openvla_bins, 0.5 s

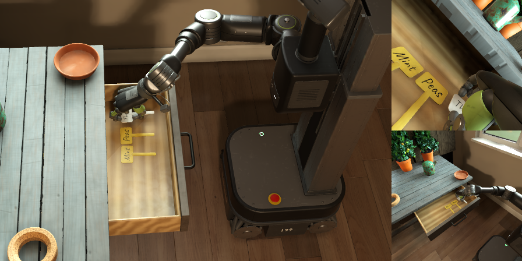R -214 -35 1940, -7 56 82, -99 7 -13, 20, tips 18 26 98, 20 73 98, 6 50 62, -12 46 57, -26 45 52. Camera 1599, 7 -57 -82

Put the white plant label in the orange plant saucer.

144 91 77 125 152 163 15 128 128 128 128 128 128 128 128 128 128 128 128 128 128 128
